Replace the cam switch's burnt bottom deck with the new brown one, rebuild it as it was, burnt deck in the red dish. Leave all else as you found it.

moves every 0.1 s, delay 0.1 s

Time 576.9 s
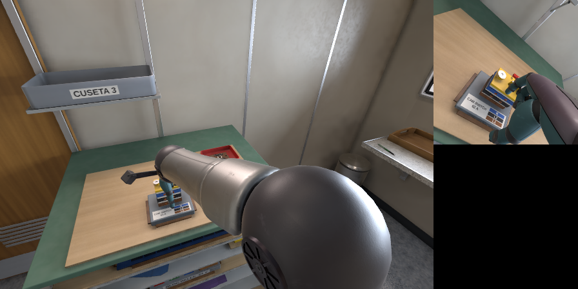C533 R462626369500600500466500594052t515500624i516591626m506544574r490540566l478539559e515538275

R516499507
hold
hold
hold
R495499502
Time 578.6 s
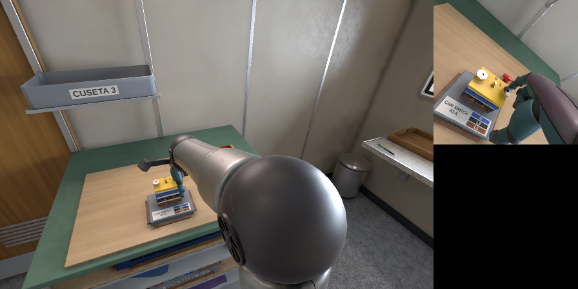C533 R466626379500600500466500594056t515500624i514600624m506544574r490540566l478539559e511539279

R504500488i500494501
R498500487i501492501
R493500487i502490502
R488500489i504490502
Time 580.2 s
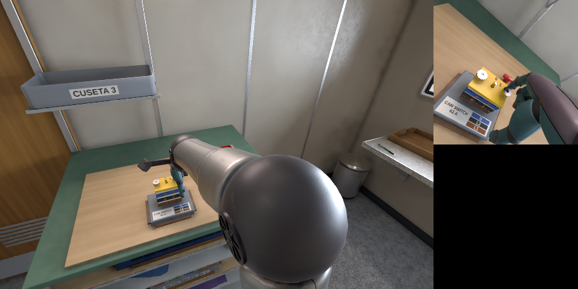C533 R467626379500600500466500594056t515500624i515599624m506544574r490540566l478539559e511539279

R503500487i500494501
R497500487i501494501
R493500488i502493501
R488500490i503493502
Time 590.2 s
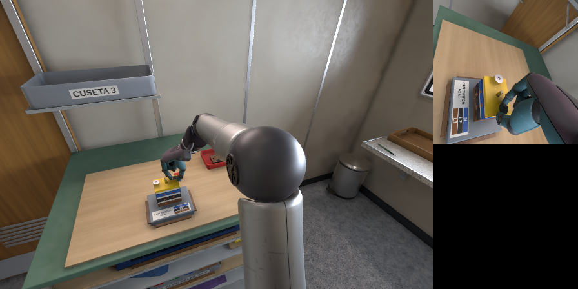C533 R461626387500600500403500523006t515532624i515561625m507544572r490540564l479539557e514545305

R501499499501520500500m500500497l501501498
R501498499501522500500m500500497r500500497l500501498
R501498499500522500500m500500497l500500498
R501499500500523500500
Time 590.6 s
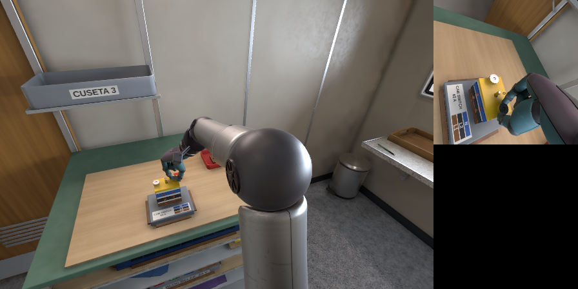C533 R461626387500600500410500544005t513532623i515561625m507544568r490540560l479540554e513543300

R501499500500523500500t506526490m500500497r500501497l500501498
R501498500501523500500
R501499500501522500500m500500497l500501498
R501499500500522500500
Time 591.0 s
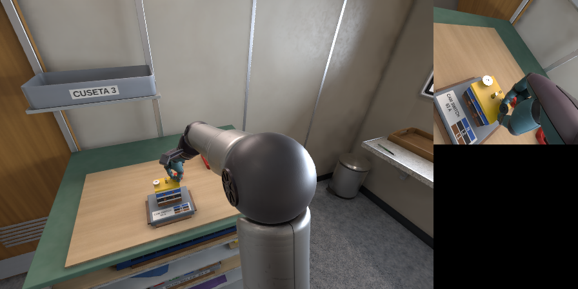C533 R461626387500600500427500569006t513532624i516561625m507544565r490541557l478541552e512541293

R502499499500523500500t507527489m500501498r500501499l500501499
R502499499500522500500
R501499499500518500500
R501499499500513500500r499502499
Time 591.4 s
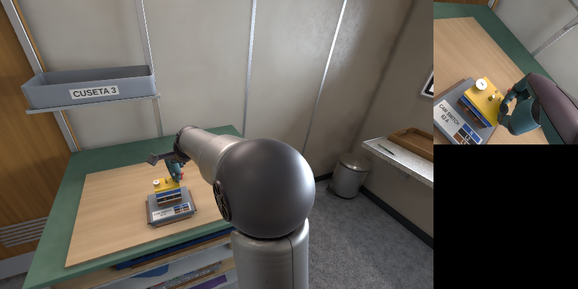C533 R461626387500600500445500583006t513532624i516561625m507545563r490542556l478542551e510541290

R501499499500510500500
R502499499500508500500
R502499500500508500500
R502499500500508500500
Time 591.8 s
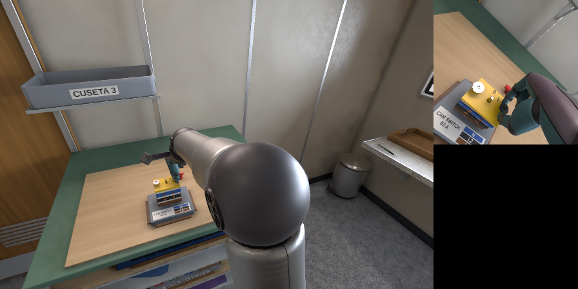C533 R461626387500600500455500589006t513532624i516561625m507545563r490543556l478542551e508541288

R501499499500513499500t508527489i504476490
R501499499500517500500
R501499499500521500500
R499499499500521500500t508526489i497475488
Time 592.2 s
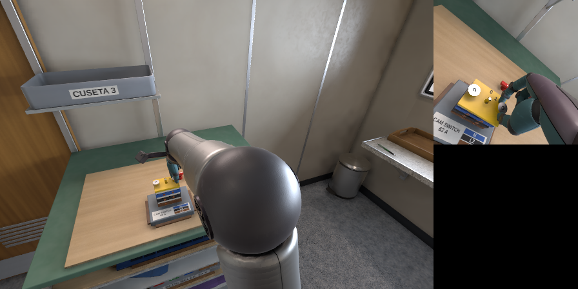C533 R462626387500600500469500595005t514533623i524560625m507545563r490543556l478542551e505541286

R498499499500515500500
Rt511526489
hold
Rt513527489i501476490
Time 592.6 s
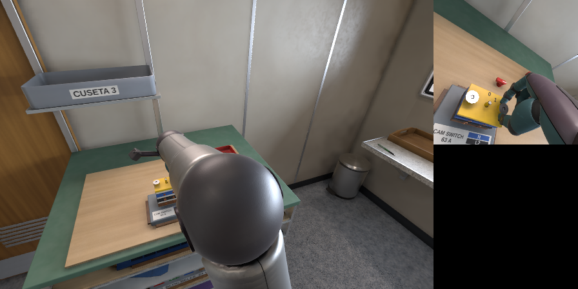C533 R461626387500600500485500599006t512532623i519560625m507545563r490543556l478542551e501542284

hold
hold
Rt506514496i501487496
Rt498500500i501500500
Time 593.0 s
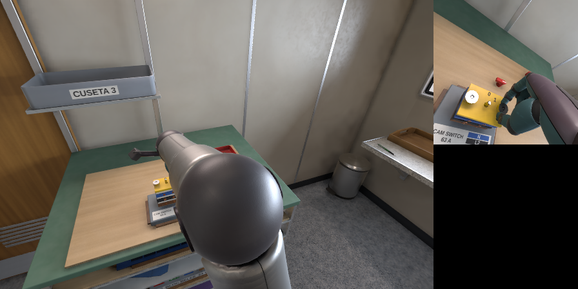C533 R461626387500600500485500599006t516532624i517561625m507545563r490543556l478542551e501542284

Rt498498500i501502500
R501499499t498496500i501504500
Rt500491500i500509500m500499503r500499502l500499501
Rt501490500i499510500m500499507r501496503l501498505
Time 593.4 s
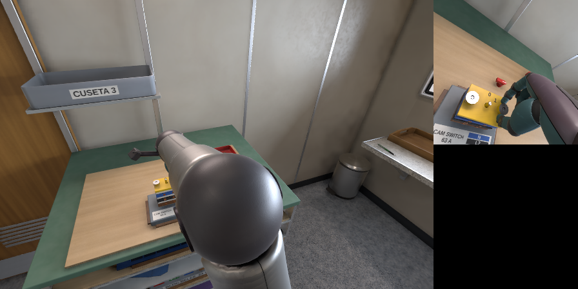C533 R461626387500600500485500599011t513528624i518564625m507545563r490543556l478542551e501542284

Rt501494500i498506500m500498507r500499505l500498503
Rm499499507r500499503l501498505
Rt501501500m499500505r500501505l500500503
Ri499500500r500499505
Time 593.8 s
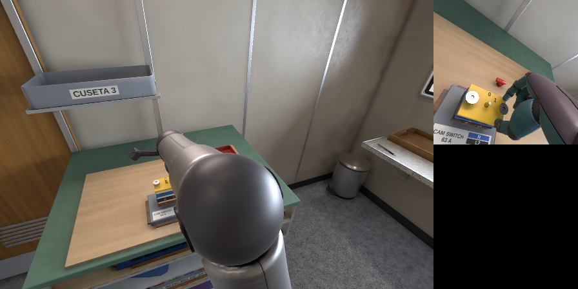C533 R461626387500600500485500599022t514521624i516572625m506543571r490541561l478540556e501542284

Rr500499505l500500502
Rm500500501r500500502
R497499498500496500500r500500501
R490498495500487500500l501500501
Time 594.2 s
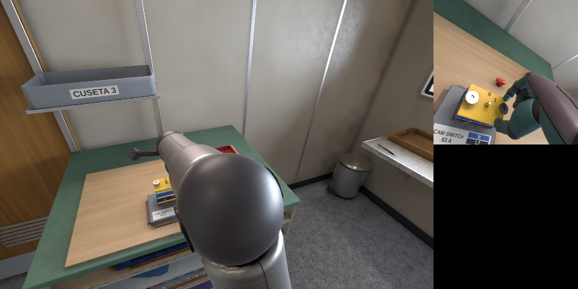C533 R461626387500600500485500599021t515522624i515572625m506543574r490540565l478540558e501542284

R484497493500477500500
R482497492500469500500
R482498492500464500500
R483499493500461500500l500499501
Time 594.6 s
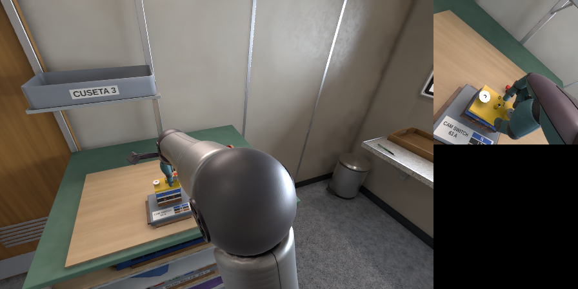C533 R456625385501600500460501591021t515522624i515572625m506543574r490540566l479540559e504541286

R485499493500460501500
R487500494500460501500
R488500494500460501500
R489500495500461501500
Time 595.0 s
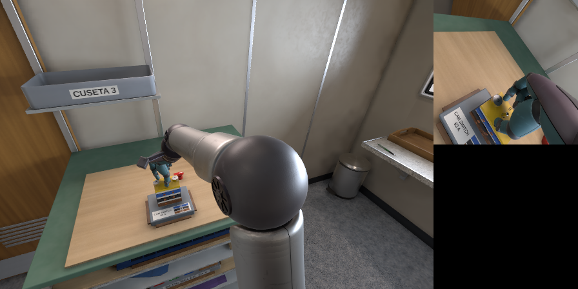C533 R450625383501600500423501564021t515522624i515572625m506543574r490540566l479539560e509542293

R491500496500464501500e501509526
R493500497500470501500
R496500497500479501500
hold
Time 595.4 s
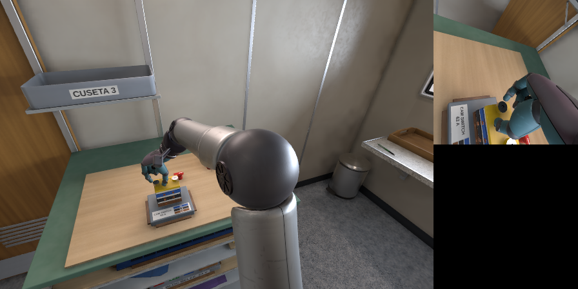C533 R447626382500600500404500528021t515522624i515572625m506543574r490540566l479539560e510544301

hold
R501499499500499500500
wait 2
Rt500506500i500494500
Rt500512500i500488500
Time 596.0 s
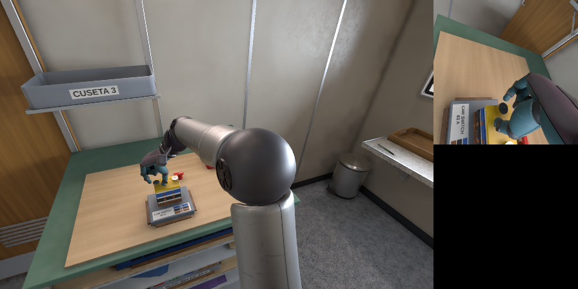C533 R447626382500600500403500522021t515522624i515572625m506543574r490540566l479539560e510545304

R500500499i500488500
Rt500502499i500497499
Rt501509497i502489496m500500499r500500499l500501498
Rt502520493i503480492m500500497r500500497l501500497
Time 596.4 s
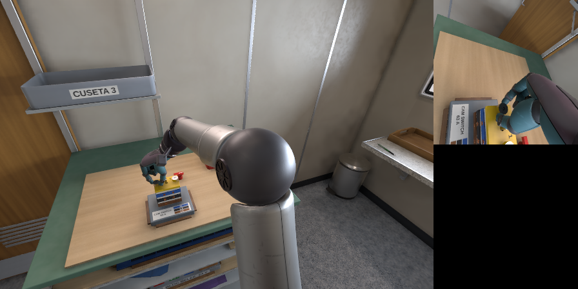C533 R446626382500600500403500522008t515530625i515563626m506543574r490540566l479539560e510545304

Rt503527490i504475490
Rm500500497r500500497l501501497
Rt504526490i504476490m500500497r500500497l501500497
Rm500500497
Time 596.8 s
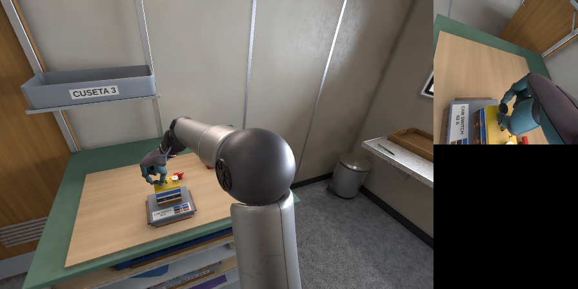C533 R446626382500600500403500522005t513532623i520561625m506543571r490540563l479539557e510545304

R501499499500501500500t507526490m500500497r500500497l500500498
R502499500500508500500m500500497r500500497l500500498
R501499500500516500500
R501499499500522500500m500500497r500501498l500501498
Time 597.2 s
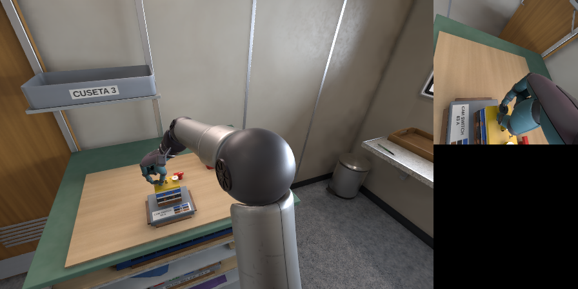C533 R446626382500600500403500524006t515532624i515561625m506544567r490540559l479539554e510545303

R501499499500524500500
R501499499501524500500
R501499499501524500500m500501498r499501499l500501499
R501499499501524500500
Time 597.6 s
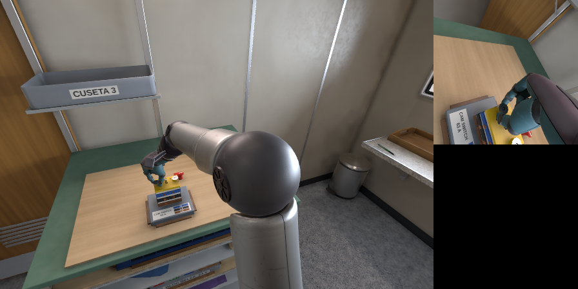C533 R446626382500600500413500549006t515532624i515561625m506544565r491541558l479540552e509543297

R501499499500524500500
R501499499500524500500r500501499
R501499499500525500500
R501499499500525500500
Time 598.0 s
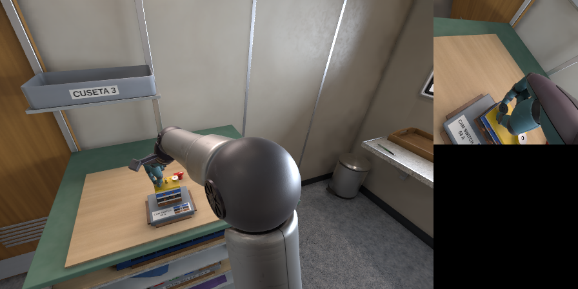C533 R446626382500600500430500571006t515532624i516561625m506545563r490541557l478541551e507542292

R501499499500525500500
R501499499500524500500
R501499499500524500500
R501499499500524500500
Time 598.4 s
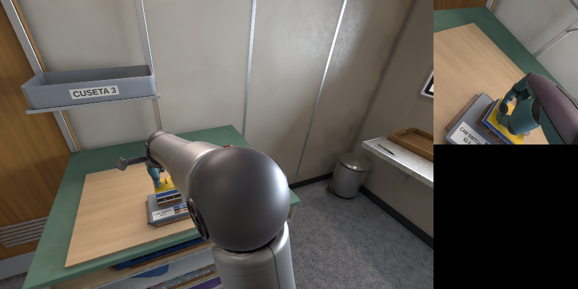C533 R446626382500600500453500588006t515532624i516561625m506545563r490542556l478541551e502542287

R501499499500525500500
R501499499500525500500
R501499499501525500500
R501499500501525500500
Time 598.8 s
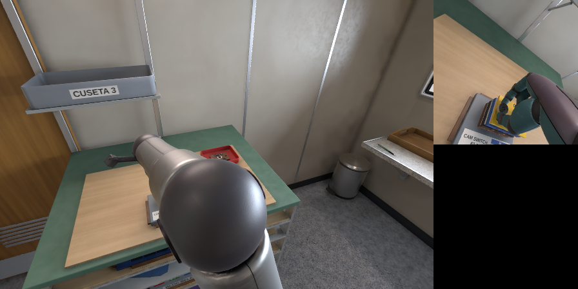C533 R446626382500600500480500598006t515532624i516562625m506545563r490542556l478541551e496543283

R501499500500524500500e472510491
R501499500500524500500
R501499499500524500500
R501499499500525500500
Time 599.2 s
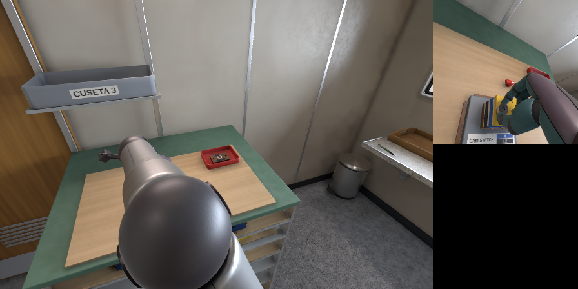C533 R446626382500600500512500599006t514532624i516561625m506545563r490542556l478541551e485547279

R501499499500525500500
R501499499500525500500
R501499499500524500500
R501499500500524500500
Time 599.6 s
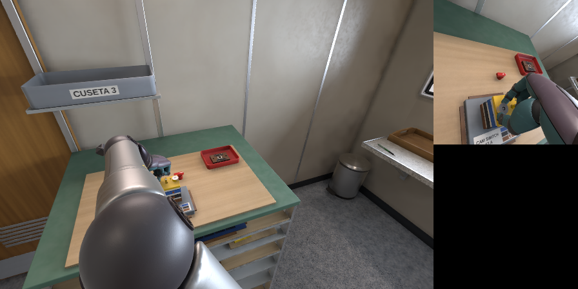C533 R447626382500600500537500593006t514532624i516562625m506545563r490542556l478541551e479550279

R501499500500524500500
R501499499500524500500
R501499499500523500500
R501499499499517500500t508526489r500501499l500501500
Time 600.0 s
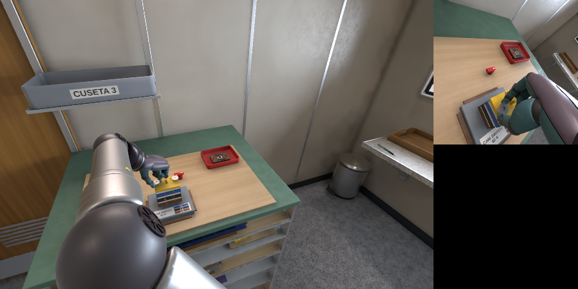C533 R446626382500600500561500579006t513532624i516562625m506545563r490542556l478541551e472555280

hold
hold
hold
hold
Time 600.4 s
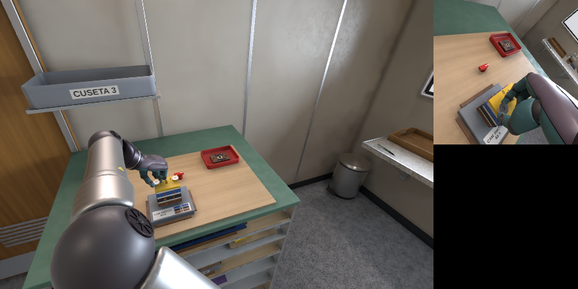C533 R447626382500600500572500569006t514533624i516562625m506545563r490543556l478542551e468558282

Rt504513496i502487496
Rt499500500i500499500
Rt500498500i500502500
Rt500496500i500504500
R502499499t501492500i500507500m500500502r500499502l500499501
Rt501492500i499507499m500500506r500498506l501498505
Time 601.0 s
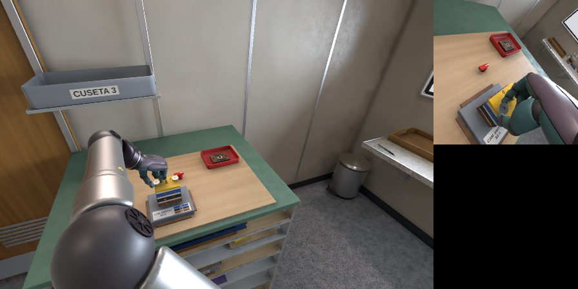C533 R446626382500600500572500569010t513530624i516565625m506545563r490543556l478542551e468558282

Rt501495501i499504500r500499504l500498503
Ri499501500m500500506r500497504l501498505
Rm500499505r500499505l500499504
Rl501499504
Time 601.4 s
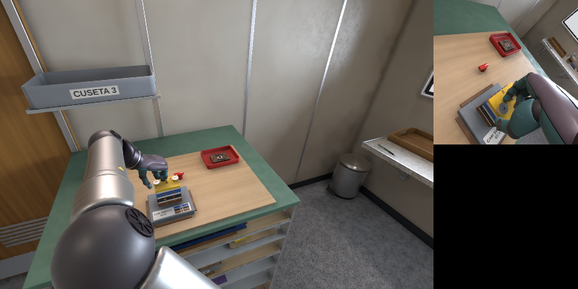C533 R447626382500600500572500569020t514523624i515571625m506544569r490541560l478540555e468558282

R501495500m500499503
R501488500m500500502r500500502l501500502
R502481502501497500500r500500501l500500501
R504479507501492500500
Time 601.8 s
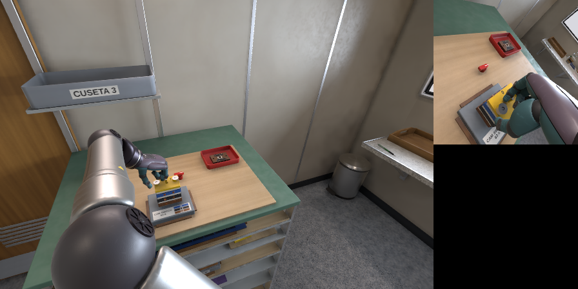C533 R447625382500600499572500569019t514523625i515571625m506543573r490540565l479539559e468558282

R506482513500484500500
R508489519500477500500
R509496523500472500500
R510498525500470500500
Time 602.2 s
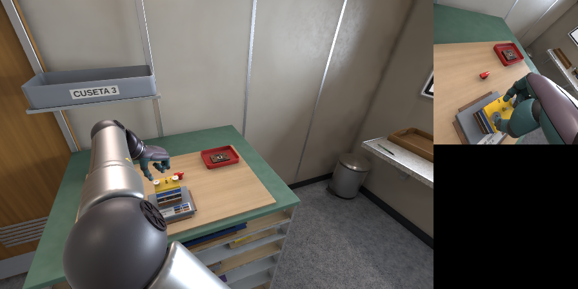C533 R448619385500600500561500579019t514523625i515571625m506543574r490540566l479539560e473555283

R510499525500469500500
R510499525501469501500
R510499525501469501500
R510499525501469501500
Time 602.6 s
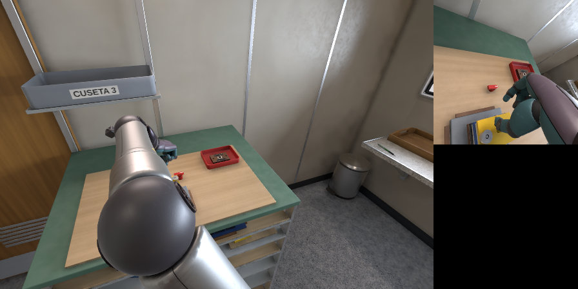C533 R451619394501600499529500596019t514523625i515571625m506543574r490540566l479539560e481551287

R510501526500469500500
R511503527500469500500
R511510529500470501500
R512522532501473501500
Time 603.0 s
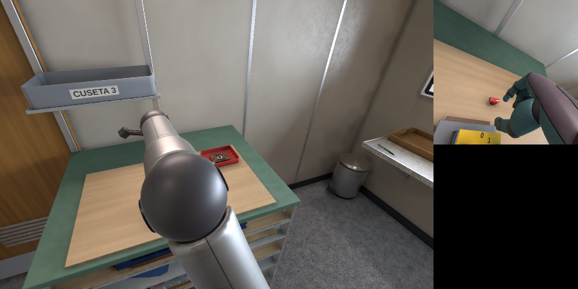C533 R453619403501600499493501600019t514523625i515571625m506543574r490540566l479539560e490548295

R512536531501480501500
R511548528501488500500
R509549523
R507543517
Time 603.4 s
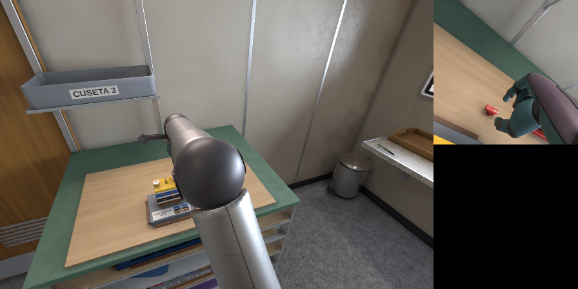C533 R457632415501600500467500594019t514523625i515571625m506543574r490540566l479539560e495553311

R505530511500500501500
R503516505
R502506502
hold
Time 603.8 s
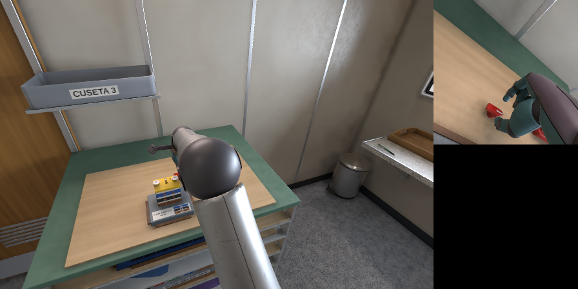C533 R458642418500600500466500594019t514523625i515571625m506543574r490540566l479539560e495556315

hold
hold
R502507499500501500500
R502514499
R502518499
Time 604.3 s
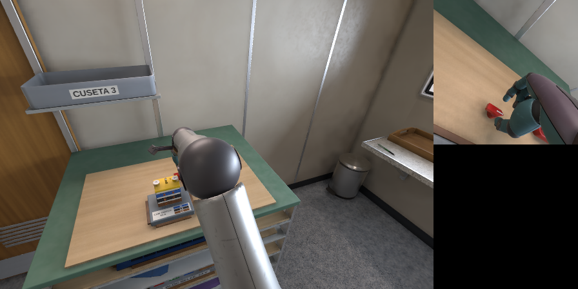C533 R459642419500600500466500594019t514523625i515571625m506543574r490540566l479539560e495556315

R502516500
R502510500
hold
hold
